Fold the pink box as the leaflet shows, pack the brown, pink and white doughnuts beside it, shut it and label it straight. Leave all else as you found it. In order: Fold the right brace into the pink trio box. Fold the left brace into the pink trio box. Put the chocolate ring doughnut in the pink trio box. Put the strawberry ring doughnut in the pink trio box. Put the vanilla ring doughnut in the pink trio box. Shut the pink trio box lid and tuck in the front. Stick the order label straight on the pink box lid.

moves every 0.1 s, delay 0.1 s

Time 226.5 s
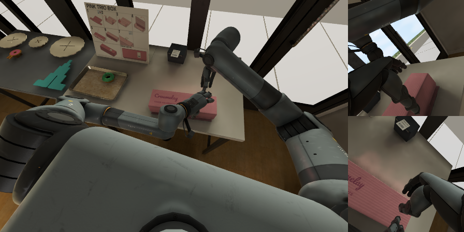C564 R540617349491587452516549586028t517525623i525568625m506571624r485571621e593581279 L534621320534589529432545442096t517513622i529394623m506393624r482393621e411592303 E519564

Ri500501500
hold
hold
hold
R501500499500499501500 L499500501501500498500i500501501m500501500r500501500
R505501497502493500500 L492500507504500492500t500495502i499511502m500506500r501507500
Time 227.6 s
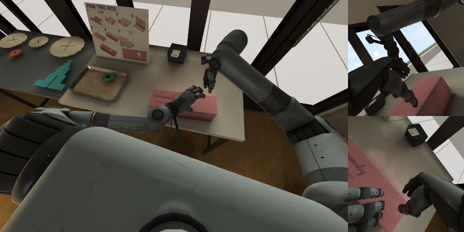C564 R546617347505590457492543590032t517522624i526570625m506571625r485571621e598580275 L527619327556572540449568448070t517498626i527413624m506409624r483409621e400590291 E519564

R513502495505483499500 L474499528503493490500t500497498i499513500m500512500r501511500
R512501495505483499500 L472498536499488495500t500491500i499512500m500512500r501511500
R512501494504483499500 L476500543497486498500t500489500i499510500m500512500r501512500
R513501494504483499500 L482504548496487499500t500488500i500504500m500511500r501512499
R514502495504484499500 L487507551496488500500t500489500i500503500m500505500r501506499e510507511
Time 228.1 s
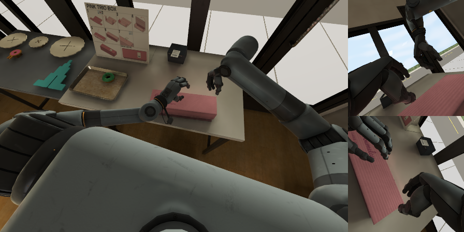C564 R553618344519593468464537586032t517522624i526570625m506571625r485571621e605580268 L513619346556565551468574442041t517488624i525432625m506428625r485427621e394587286 E519564

R513502495505483499500 L490509553496488500500t500489500m500504500r500504500e514509514
R513502495505483499500 L491509554496487500500t500498500i500502500m500501500r500502500e517510515
R512502494504484499500 L491509553495487500500t501488497i499508498m500505498e518509516
R507501496502490500500 L490509552495488501500t500496500i500499500m500501500e519509517
L490509553495488501500t500492499i500502500m500502500e521508518
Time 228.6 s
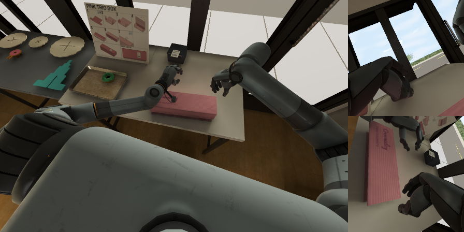C564 R560619342528594483440531574032t517522624i526570625m506571625r485571621e611578261 L507624375545569557482569430021t517474623i525438624m506435624r486433621e401591293 E519564

R500500501500500500500 L490510553495487500500t501485496i499506498m500504499e523507519
L491510553496487500500t500499500i500499500m500499500e525505521
L491510553496488501500t500505502i500495501
L492509553495488501500
L492509552495488500500
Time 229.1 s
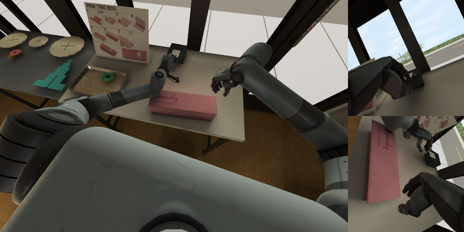C564 R560619342528595484440531574032t517522624i526570625m506571625r485571621e612578260 L502630404531575559498562422019t517470623i525435624m506435624r486433621e414594303 E519564

L492508548496489500500e532498522
L495505531497493501500
L499502510499497501500
L500500500
hold
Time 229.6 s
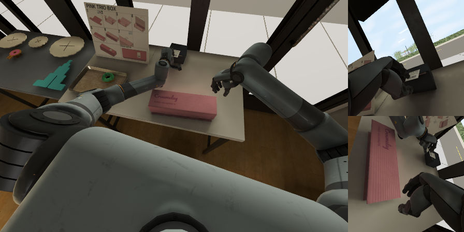C564 R560619342528595483440531574032t517522624i526570625m506571625r485571621e612578260 L499633420523578558508558419022t517472624i525433625m506434624r486433621e426594311 E519564

hold
hold
L501501500
L501501500
hold
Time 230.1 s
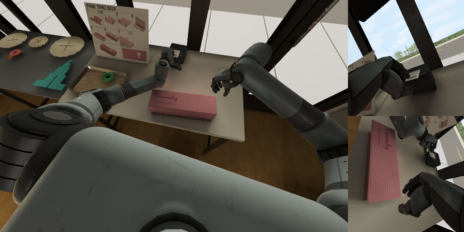C564 R560619342528595483440531574032t517522624i526570625m506571625r485571621e612578260 L499633420523578559508558419022t517472624i525433625m506434624r486433621e426594311 E519564

hold
L502501508502501499500
L504502515504501498500
L505503518504502498500
L505503517504502498500t500496500i500503500m500502501r500502500
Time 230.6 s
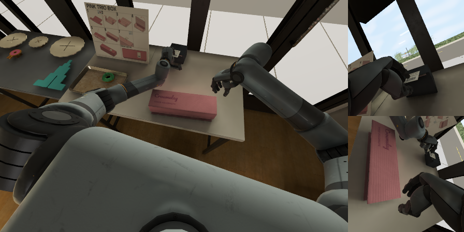C564 R560619342528595483440531574032t517522624i526570625m506571625r485571621e612578260 L500634425525575561508561421022t517472624i525433625m506434624r486433621e430594312 E519564

L503501510503501499500t500493500i500505500m500504501r500505500
L501499503503500499500m500505500
L500500500502500499500t500494500i500505500m500504501r500505500
L500500500502500499500t500495500i500505500m500505500r500505500
L499499500502500499500t500495500i500505500m500505500r500505500
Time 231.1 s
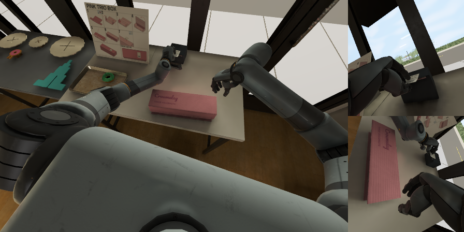C564 R560619342528595483440531574032t517522624i526570625m506571625r485571621e612578260 L501634429527571565509565425008t517465624i525439625m506440625r486439621e434594314 E519564

L499499500502500499500t500494500i499505500m500500499r500505500
Li499505500r500505500
Li499506500m500497500r500505500
Lt500495498i500502499m500503500r500505500
Lt501490496i500504497m500505499
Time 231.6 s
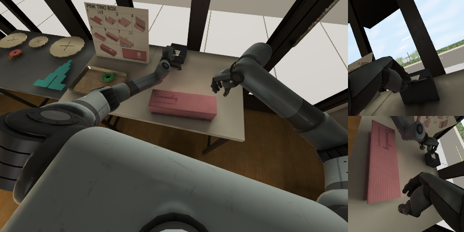C564 R560619342528595483440531574032t517522624i526570625m506571625r485571621e612578260 L501633429528569566509567426000t517460624i524445626m506441624r487447621e434594314 E519564

L500499498t501488495i500506497m500505499
L498495492
L495490485i499509496m500502499
L494486481499500500500i499509496m500503499
L494485480
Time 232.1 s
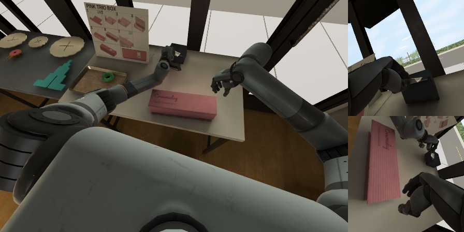C564 R560619342528595483440531574032t517522624i526570625m506571625r485571621e612578260 L500631424528570566509566426000t517455622i524445624m506445624r487449621e430595312 E519564

L494483479t502492497e476496491
L494480476501500500500
L495478473502500500500
L498480470503500499500
R499500499 L506487465504498498500
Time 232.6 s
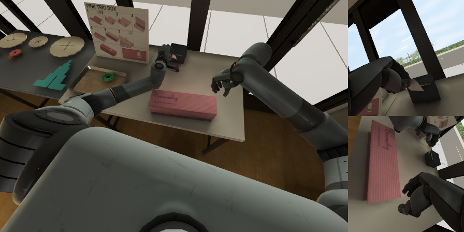C564 R560619342528595483440531574032t517522624i526570625m506571625r485571621e612578260 L497620412528569567510567427000t517455622i524445624m506446624r487449621e418594306 E519564

L515495461505496498500e499512486
R499501500 L523500457506494497500e508516486
R499500501 L526502456506494497500e514519486
R498500501 L527503455506494497500e518521485
R497501500 L527504454506494497500e520521485
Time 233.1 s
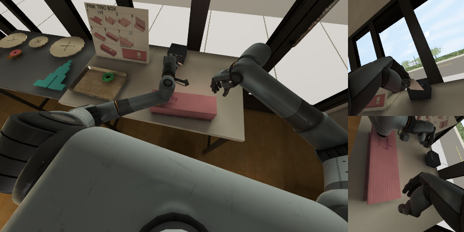C564 R559619342528595483440531574032t517522624i526570625m506571625r485571621e611578260 L506618390525561575519573435000t517455622i524445624m506446624r487449621e418600298 E519564

R496501500 L526504455506494497500
R496501500 L526504456506495497500
R496501500 L526504456505495497500
R495501501 L527504456505494497500
R495501501 L527503456506494497500t502494498i499507498m500502499
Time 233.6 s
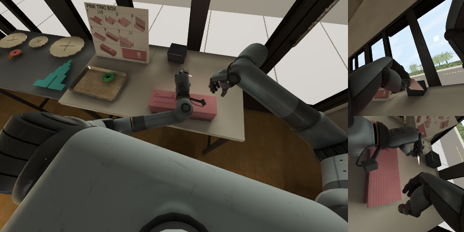C564 R557620342528595483440531574032t517522624i526570625m506571625r485571621e611579261 L520619366520551584530578445000t517455622i524445624m506446624r487449621e430611289 E519564

R495501501 L526504455506494497500t502493498e530511487
R495501501 L522506455505495498500t502492497i499508497
R495500500 L517509455504496498500
R497500500 L507515455m500503499r500501500
L499517458t502493498m500502499
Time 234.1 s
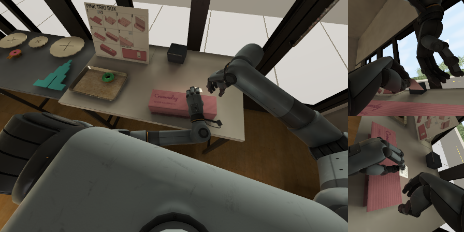C564 R554620342528595483440531574032t517522624i526570625m506571625r485571621e609579263 L531622341514542590538581456000t517455622i524445624m506446623r487449621e444617281 E519564

L497512474500500500500t502494498i499506498
L499504492t502495498
L500501500m500501499
Lt501495499
R498500499
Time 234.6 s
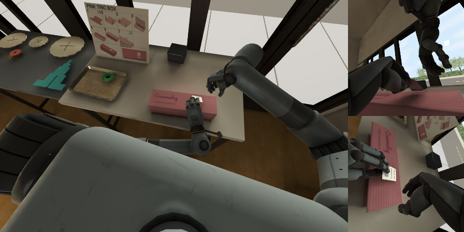C564 R554621342528595483440531574032t517522624i526570625m506571625r485571621e609579263 L530626332514542590538581456000t517456623i524445625m506447623r487450621e445618275 E519564

R488503497 L501502502500498498500
R478507496 L501506504499496496500
R473509497500499500500 L501508503
R473510497 L500509499498499499500
R473510495 L499510497497500500500
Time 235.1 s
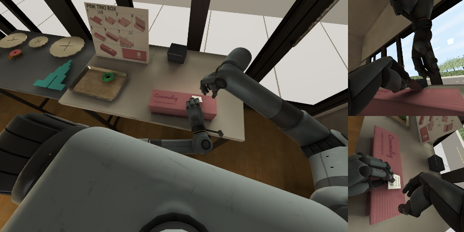C564 R545623341528595484439531573032t517522624i526570625m506571625r485571621e606581265 L530629333512542590543579457000t517456623i524445625m506446623r487450621e447619274 E519564

R474510495 L499509496
R481514495 L500506497499500500500
R489519496
R496520497 Lt502494497m500502499r500504498
R500517498 L499501501t502493497i499507497r500505498
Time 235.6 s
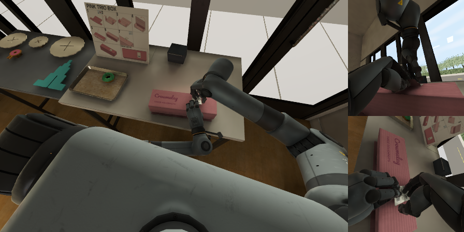C564 R535631339528595484439530573031t517522624i526569624m506571625r485571621e601586267 L531632332512544589543578455000t517455623i524445625m506446623r487448622e448619273 E519564

R502515497 Lt502492497i499508497
Ri501506502 L499500502t501493498i500506498r500504498
R504513495i501509503 L499499503t501498499i500502499m500501500r500501500
Ri501510503 L498498503t500501500i500499500m500499500r500499500
Ri501511503 L498497504t500501500i500498500m500498500r500497501
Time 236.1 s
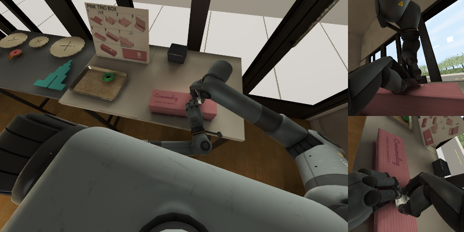C564 R535632340527595486439528574029t517522624i525564623m506570625r485571621e600587267 L530631332512545589543578455000t517457623i524445625m506447623r487450621e447619273 E519564

Ri501513503 L498496504t500500499i500497500m500497500r500496500
R504513495497499498500i501514503 L498497504t500500499i500497500m500496500r500496500
Ri501515503 L498497503t500504499i501495500m500494501r499493500
Ri501516504 L498497503t500511499i501489500m500488501r499487500
Ri501517504 L499497503t501515499i501488500m500487502r499490499
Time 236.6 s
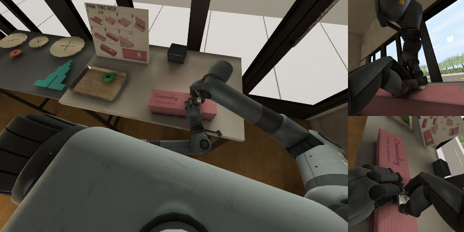C564 R535632340527595486438528574029t517522624i525565623m506570625r485571621e601587267 L529630333512545589543578455010t516466624i525439625m506441623r486442622e446619273 E519564

Ri502518503 Lt501513498i501493500m500492501r499491499
Ri502519503 Lt501511499r500495500
Ri502520502 Lt501509500
Ri502521502
Ri502522502 Lt501508501
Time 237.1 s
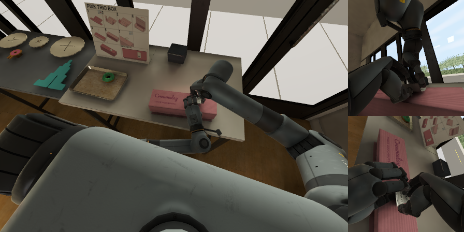C564 R535631340527595486438528574029t517522624i525566624m506570625r485571621e601587267 L529629334512544589543578455029t517476622i526430625m506431625r485431621e446619274 E519564

R503514497i502523502 L502502498
Ri502523502 L501503496t501508502
Ri502524502 L501503494
Ri502525502 L501503492t500507502
Ri502526502 L501502490t499508502
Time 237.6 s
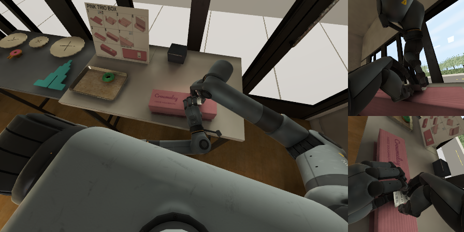C564 R535631340527595486438528573029t517522624i525566624m506570625r485571621e601587267 L528629333511544589543578455029t519476623i526430625m506431625r485431621e445619273 E519564

Ri503527502 L501501488t498508501
Ri502527502 L499500487t497508501
Ri502526501 L498500488t496507501
L499501493
Ri502526501 Lt497504500
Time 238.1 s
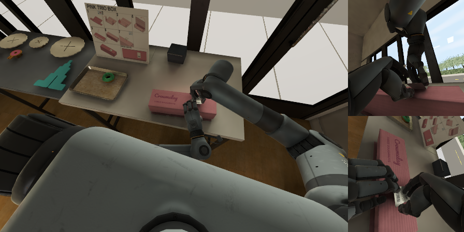C564 R535631340527595486438528573031t517522624i526570625m506570625r485571621e601587268 L528628327512544589543578455032t518479624i526430625m506431625r485431621e444619271 E519564

Ri502526501
Lt497503500
L497501502499501501500t497506500i500497500m500497500r500497500
R501513498i503527500 L486498504497504505500t498510499i501494500m500494500r499493500e477496507
R501511498 L474494506496508509500m500494500
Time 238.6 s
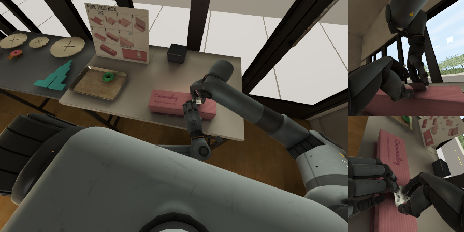C564 R535631340526595486438528573031t517522624i526570625m506571625r485571621e601587267 L527628326513545588542578454035t516481624i526429625m506429625r485429621e443619271 E519564

R501510499 L467491507495510510500t499507499
R500508499 L466490506495511510500t500501500
R500506499 L467489505495511511500t501496500
R499505500i502523500 L470490505496510510500t502495501
R500506500i502518500 L482494504498506506500t501496500
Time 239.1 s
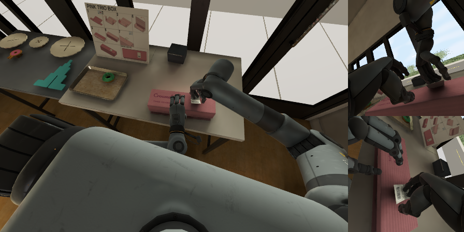C564 R535630339527595485438529573035t517522624i526578625m506571625r485571621e601586267 L510623328519556581516579441045t516486623i526424625m506424625r485424621e418611275 E519564

Ri501516500
R501507500i501514500
Ri501510500 Lt500499500
Ri501507500
Ri500505500
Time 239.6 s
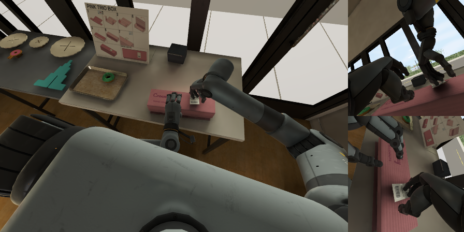C564 R535630339527595485438529573037t517522624i527581626m506571625r485571621e601586267 L507622328520557580512579440042t517483623i526424625m506424625r485424621e411607276 E519564

Ri500503500 L499501502
Ri500501500
Ri500499500
Ri500498500 L500501501
Ri500497500
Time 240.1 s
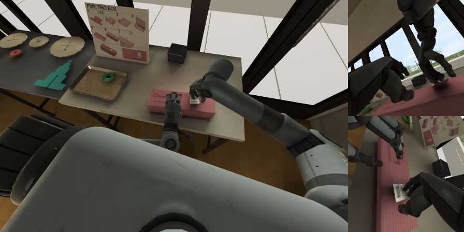C564 R535630339527595485438529573036t517522624i526579626m506571625r485571621e601586267 L507622328520557580512579440042t517482623i526424625m506424625r485424621e411607276 E519564

Ri500495500
Ri499494499 L501501501
Ri499493499
Ri500495499 L501500500
hold
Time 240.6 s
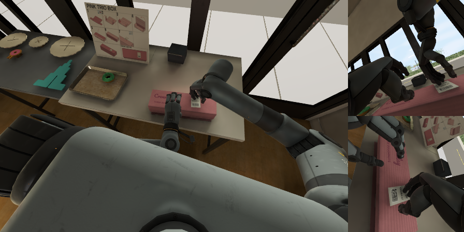C564 R535631339527595485438529573032t517522624i526572624m506571625r485571621e601587267 L507622329520557579512579440042t517482623i526424625m506424625r485424621e411607275 E519564

Ri500498500
R502503499499502499500
R503503498499504499500
R503503497499505499500
R503503497499506500500i500501501
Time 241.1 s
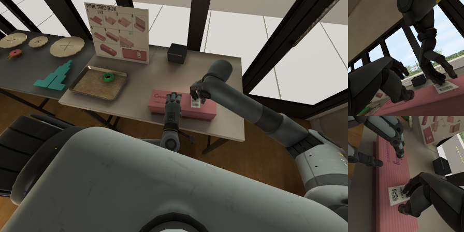C564 R535631339527595483441530575031t517522624i526569624m506571625r485571621e600587267 L507622328520557579512579440042t517482623i526424625m506424625r485424621e411607275 E519564

R503503498499505500500
Ri500502501
hold
Ri500502501
Ri500503501
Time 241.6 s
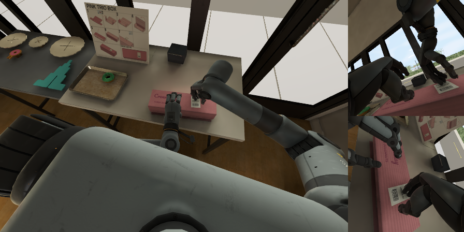C564 R535631338526595482445530578031t517522624i526569625m506571625r485571621e600588266 L507622328520557580512579440042t517482623i526424625m506424625r485424621e411607275 E519564

R502500498 L494500501501500501500t500506500i501494500m500494500r500495500
R502495497 L484498503503501502500t500512500i501489500m500489500r499489500
R500491491i500502500 L476497504505501503500t500516500i501485500m500484500r499485500e477482506
R498491481 L473497504506501503500t500513500i501488500m500487500r499487500
R498498479i500499500 L473497503506502503500
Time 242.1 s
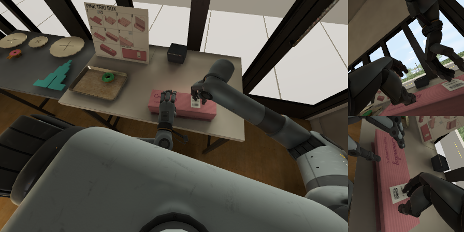C564 R535628335526595481445531578032t517522624i526572625m506571625r485571621e601587266 L499621329519554582508582444068t517495624i527411625m506411625r484411621e405602276 E519564

R500505485i500499500 L473497503506502502500
R501509493e503500496 L473497504506503502500i500499500
R500511498 L473498504506505502500
R500504501 L473498504507506502500
R501493500i500501500 L473498504507505501500
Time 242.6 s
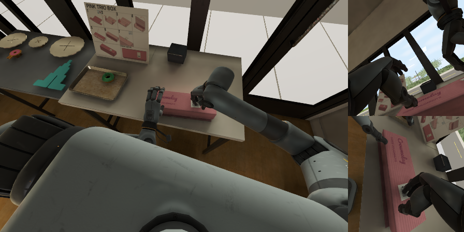C564 R535631330526595482445530578031t517522624i526569625m506571625r485571621e603588262 L485619332523545586501588453078t516500623i528406625m506406625r483406621e393588278 E519564

R509481505t500496500i501506500m500505500r500504500 L474497505502505503500
R521473513t500493500i501508500m500508500r499507500 L475496505494504506500
R528474516t500497500i500504500m500504500r500503500 L476495505488503508500
R526480515t500494500i501506500m500506500r499506500 L477495505486503508500
R524484513t500490500i501510500m500510500r499510500 L478495505485504509500
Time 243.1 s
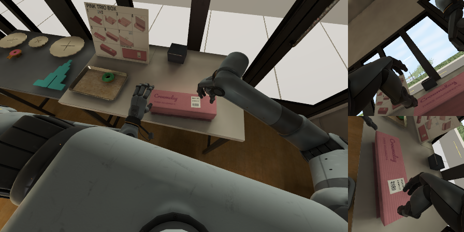C564 R544620335526595481445531578043t517518624i526577625m506577625r485576621e607583263 L471618334526554580489584447078t516500623i528406625m506406625r483406621e383567280 E519564

R522486512t500485500i501514500m500514500r499515500 L478495505485504509500
R523486512 L483496503488502507500
R524485513 L492498501
R520488510
R509494505
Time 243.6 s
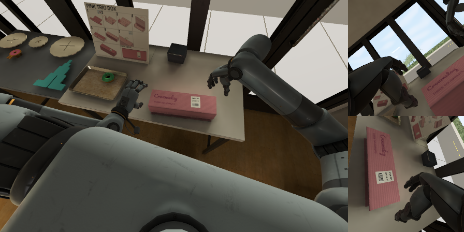C564 R556612342526595481445531578072t517503624i528591625m506591625r483591621e610577263 L462616335522571567478571433078t516500623i528406625m506406625r483406621e381540283 E519564

hold
hold
hold
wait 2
R499500499 L500499499
hold
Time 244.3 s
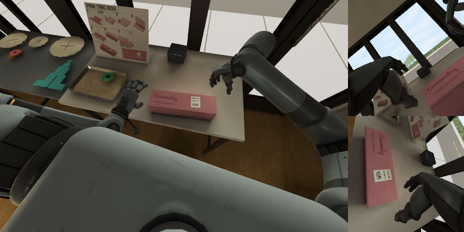C564 R557612342526595481445531578073t517502624i528591625m506591625r483592621e611576263 L462616335522571567478571433078t516500623i528406625m506406625r483406621e381540283 E519564

L500499499
hold
hold
hold
hold
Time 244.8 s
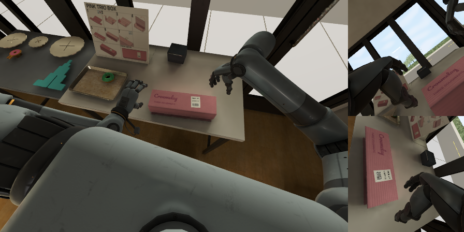C564 R557612342526595481445531578073t517502624i528591625m506591625r483592621e611577263 L462616335522571567478571433078t516500623i528406625m506406625r483406621e381540283 E519564

hold
hold
hold
hold
hold
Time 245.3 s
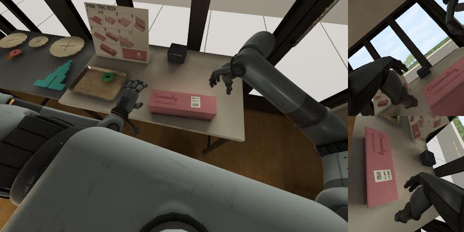C564 R557612342526595481445531578073t517502624i528591625m506591625r483592621e611577263 L462616335522571567478571433078t516500623i528406625m506406625r483406621e381540283 E519564

done
